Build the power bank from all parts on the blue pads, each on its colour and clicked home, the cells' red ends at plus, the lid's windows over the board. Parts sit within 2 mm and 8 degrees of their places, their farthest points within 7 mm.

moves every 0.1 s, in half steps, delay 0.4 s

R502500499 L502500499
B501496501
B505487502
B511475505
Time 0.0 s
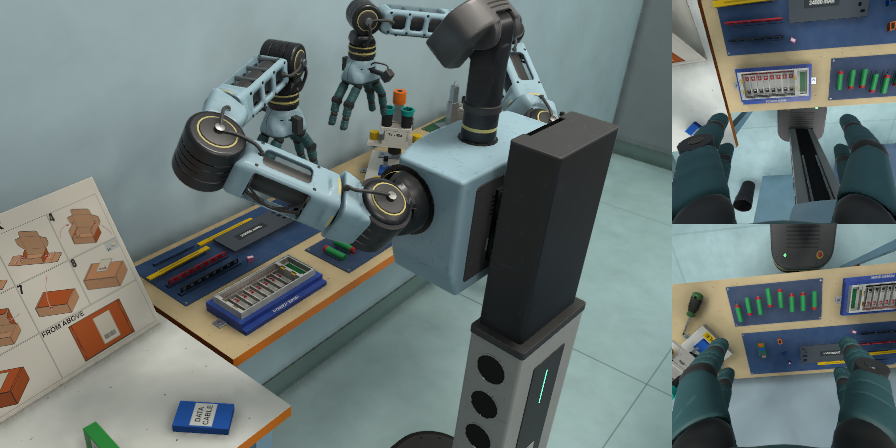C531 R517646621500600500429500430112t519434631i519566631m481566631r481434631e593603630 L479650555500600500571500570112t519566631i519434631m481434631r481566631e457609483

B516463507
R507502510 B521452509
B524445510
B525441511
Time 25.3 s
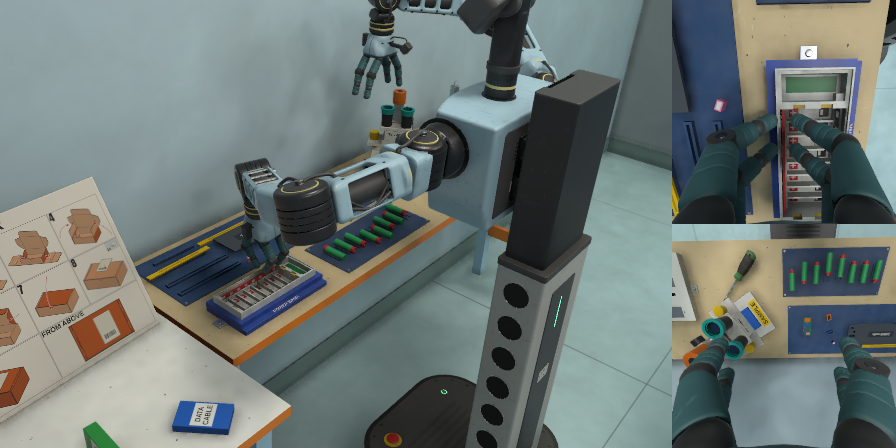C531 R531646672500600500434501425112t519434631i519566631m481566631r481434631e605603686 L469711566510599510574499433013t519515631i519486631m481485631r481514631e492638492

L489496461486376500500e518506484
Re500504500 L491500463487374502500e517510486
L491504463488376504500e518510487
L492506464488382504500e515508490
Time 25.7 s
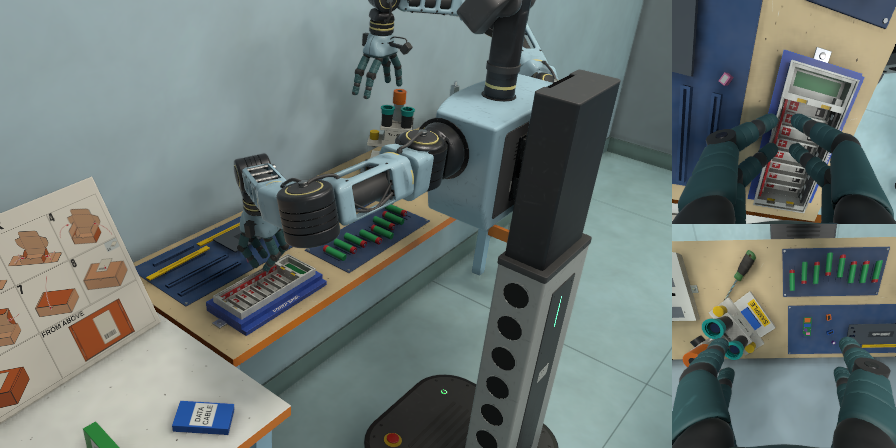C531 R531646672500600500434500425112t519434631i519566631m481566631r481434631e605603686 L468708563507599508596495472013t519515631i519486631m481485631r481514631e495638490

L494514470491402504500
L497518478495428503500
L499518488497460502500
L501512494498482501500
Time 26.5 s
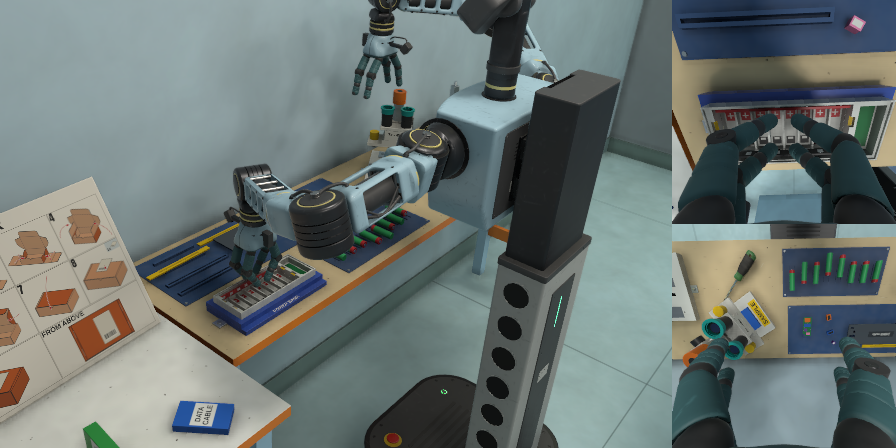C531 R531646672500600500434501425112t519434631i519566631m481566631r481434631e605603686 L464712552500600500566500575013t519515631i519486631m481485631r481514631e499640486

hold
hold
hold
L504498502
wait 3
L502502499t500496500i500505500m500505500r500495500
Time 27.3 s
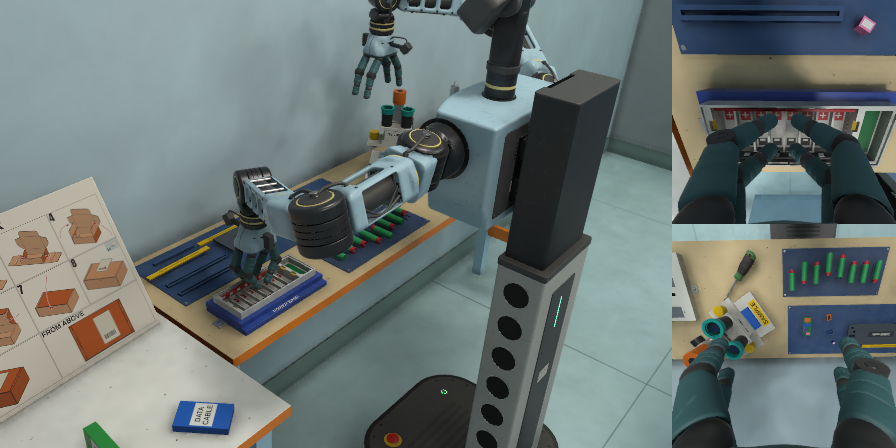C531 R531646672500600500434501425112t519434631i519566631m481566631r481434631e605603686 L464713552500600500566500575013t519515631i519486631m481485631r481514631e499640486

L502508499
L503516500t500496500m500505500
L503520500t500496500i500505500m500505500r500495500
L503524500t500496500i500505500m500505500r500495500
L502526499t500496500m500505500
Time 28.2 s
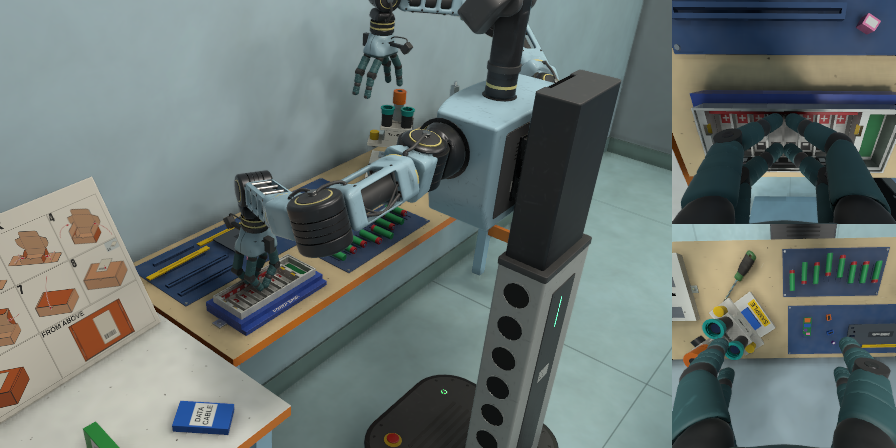C531 R532646672500600500434500425112t519434631i519566631m481566631r481434631e605603686 L464715553499600500566501575002t519509631i519491631m481493632r481507631e498639487

L507488495m500520489r500480489
L514482492i500519491
L526484481m500520489
L533494477t500490495
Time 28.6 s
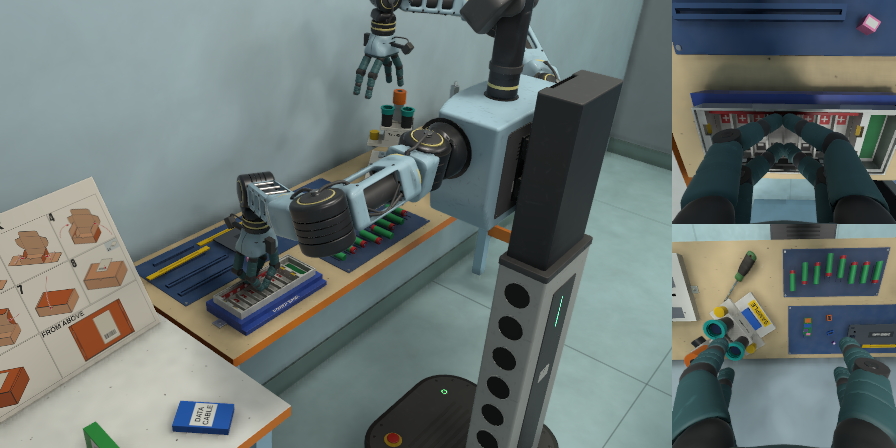C531 R531646672500600500434501425112t519434631i519566631m481566631r481434631e605603686 L464715552499600500565500576000t519504630i519493630m481495631r481505631e499639486

L527510479
L515520487
L507526495
L504526499
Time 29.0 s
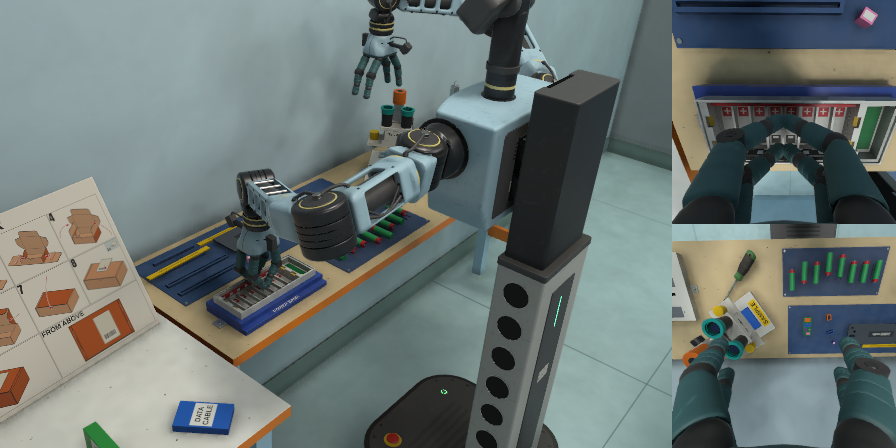C531 R531646672500600500434500425112t519434631i519566631m481566631r481434631e605603686 L467713550500600500566500575000t519505630i519494630m481495631r481505631e502640484

L502526499t500496498i500509496m500511495r500489495
L502520499t500501500i500502499m500504498r500496498
L500492497r500497499
L500464497m500504499
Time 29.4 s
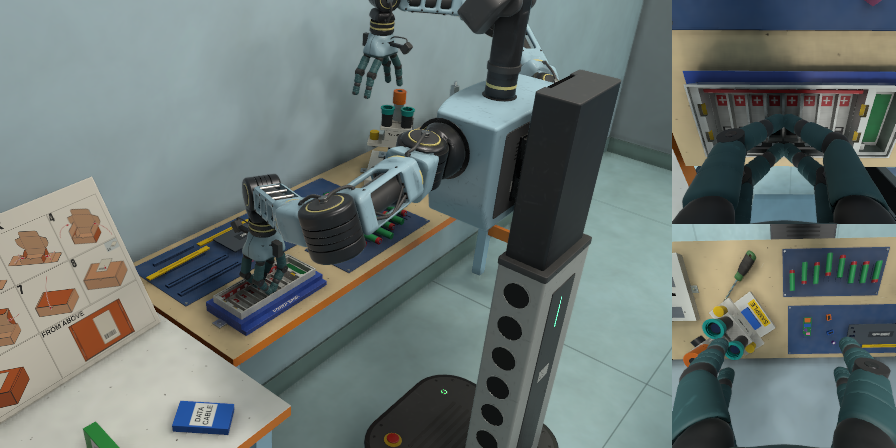C531 R531646672500600500434500425112t519434631i519566631m481566631r481434631e605603686 L469715549500600499566501575000t519505630i519494630m481495631r481505631e503640483

L500458497r500497499
L504466499
hold
Lr500497498
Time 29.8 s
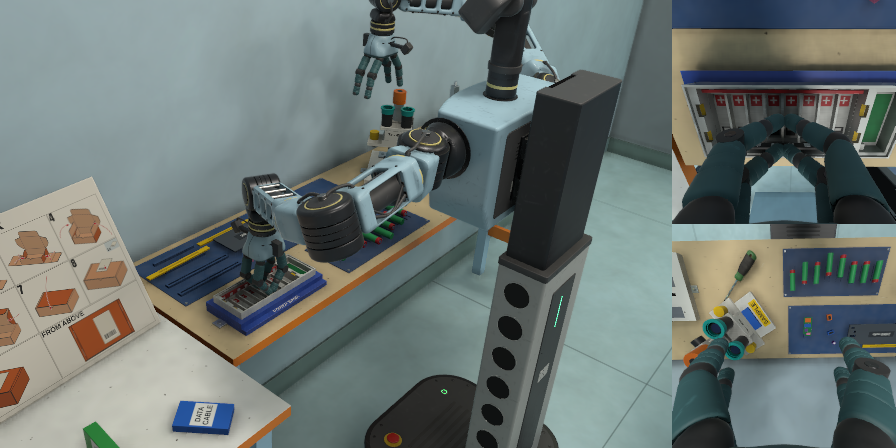C531 R530646672501600500434501425112t519434631i519566631m481566631r481434631e605603686 L468713549501600499566500575000t519507630i519494630m481493631r481506631e503640483

Lm500504498
L502498499
L502494499t500500499i500501499m500502498r500498498
L503490500t500505500i500495500m500495500r500505500
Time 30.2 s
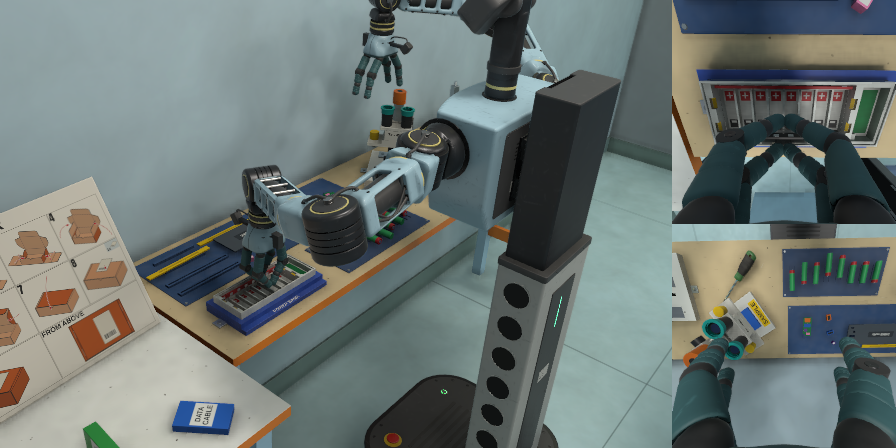C531 R531646672500600500434500425112t519434631i519566631m481566631r481434631e605603686 L469710549500600500566500575000t519507630i519494630m481493631r481506631e504640482

L513484515t500511501i500489501m500487501r500513501
L532482538t500512501i500487501m500486501r500515501
L553482565r500511500
L570488585t500503500i500495500m500495500r500505500
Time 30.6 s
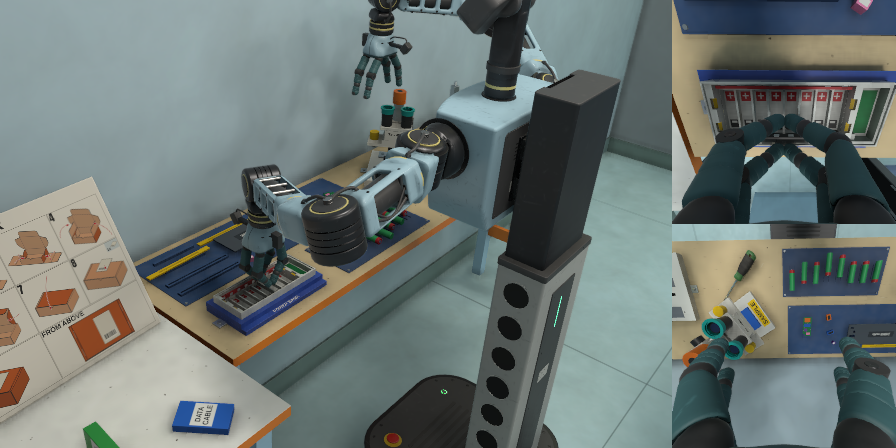C531 R531646672500600500434501425112t519434631i519566631m481566631r481434631e605603686 L469709549500600500566500575000t519508630i519493630m481492630r481507630e504640482

L581494597m500499500r500501500
L586498604
Re500500500 L588498604r500499500e420482591
L588498604e420478608
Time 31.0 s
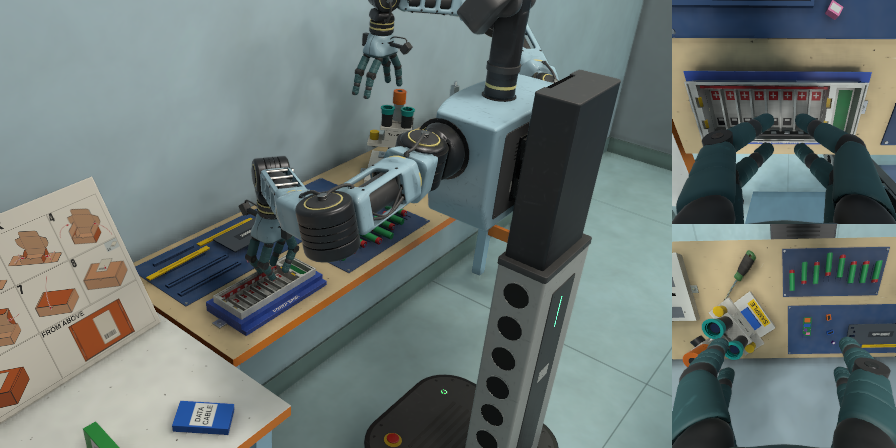C531 R531646672500600500434501425112t519434631i519566631m481566631r481434631e605603686 L477706559500600499566501575023t519520631i519480631m481479631r481521631e499639486

L588500604m500501500e423476623
L587506605i500501500r500499500e431478637
L579518594
L564536577
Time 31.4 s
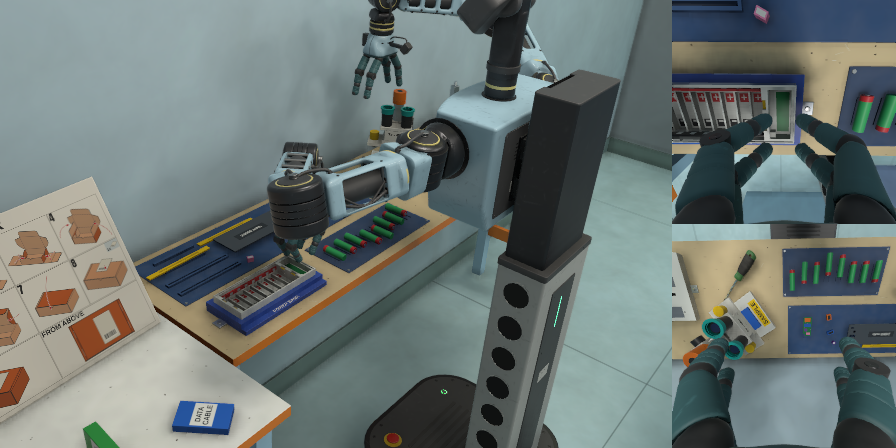C531 R531646672500600501434501425112t519434631i519566631m481566631r481434631e605603686 L492706577500600499566501575023t519520631i519480631m481479631r481520631e486636500

L544540552
L524534527
L510520510
hold
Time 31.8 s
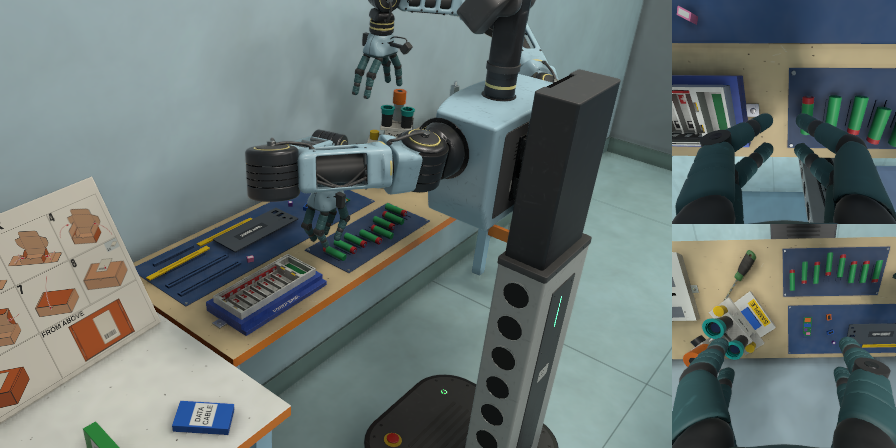C531 R531646672500600500434501425112t519434631i519566631m481566631r481434631e605602686 L503709591500600499566501575023t519520631i519481631m481480631r481520631e476634523

hold
hold
hold
hold
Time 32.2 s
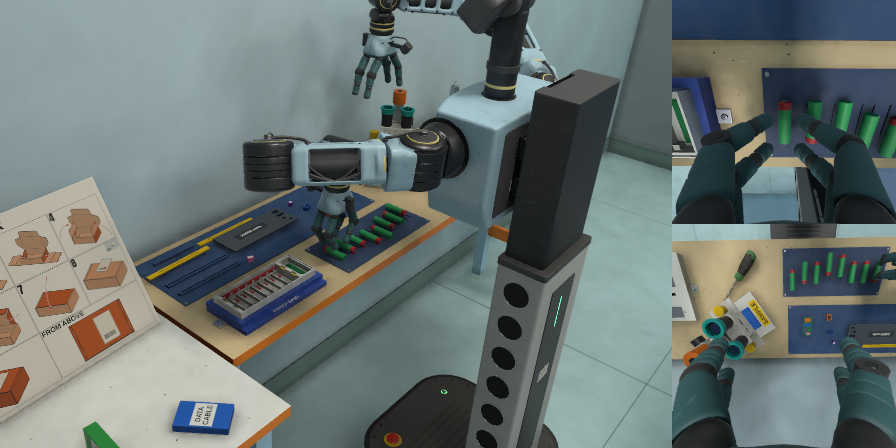C531 R531646672500600500434500425112t519434631i519566631m481566631r481434631e605602686 L506714595500600499566500575022t519520631i519481631m481480631r481519631e475636529

hold
L500500497
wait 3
L502518499
L503536498
L503544498
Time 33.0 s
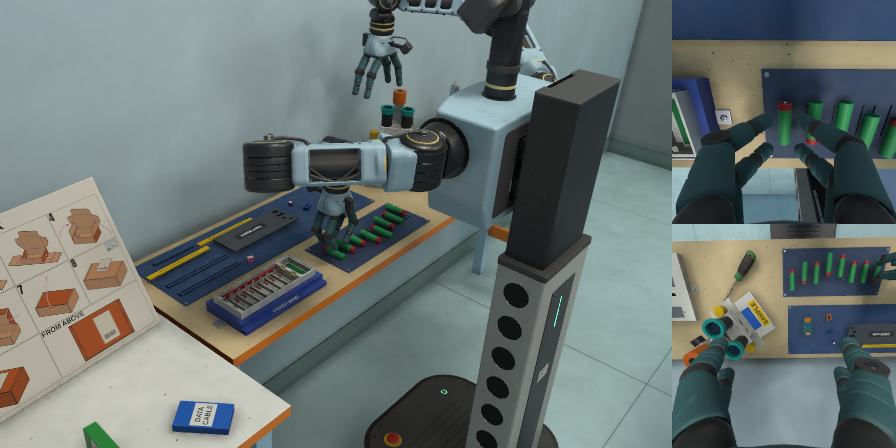C531 R531646672500600500434500425112t519434631i519566631m481566631r481434631e605602686 L506714594500600500566500575022t519520631i519481631m481480631r481519631e475636528

L503536498
L502522499
hold
hold
